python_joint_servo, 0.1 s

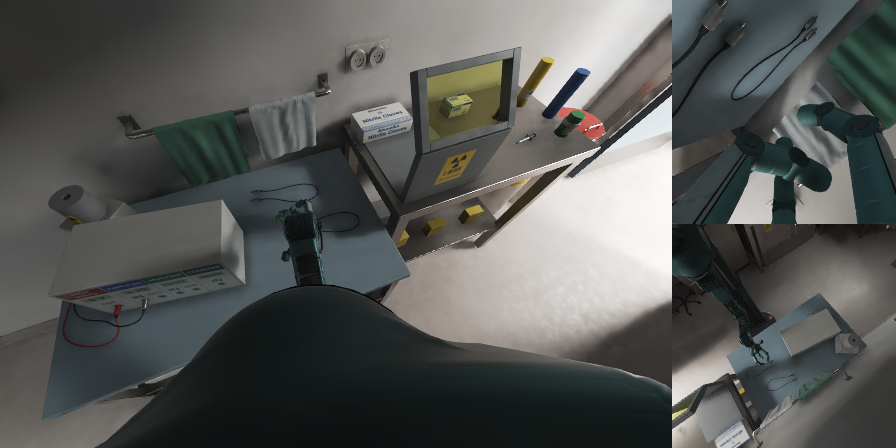R joints 0 4 120 -3 -102 -20, 540 15 150, 85 16 -50, 44 28 85, 35, tips 0 30 107, 20 12 153, -21 12 153. Torso joints 713. Base. Camera 95 -15 793, 50 -11 -86, -22 -98 0
arm.servo_j([0.006, 0.066, 2.091, -0.058, -1.780, -0.343])
arm.gripper.move(0.035)
arm.move_thumb(0.000, 0.030, 0.107)
arm.move_index(0.020, 0.012, 0.153)
arm.move_middle(-0.021, 0.012, 0.153)
torso.move(0.713)
base.move(0.000, 0.000, 0.000)

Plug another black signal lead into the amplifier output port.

arm.servo_j([0.029, 0.123, 1.973, -0.040, -1.765, -0.506])
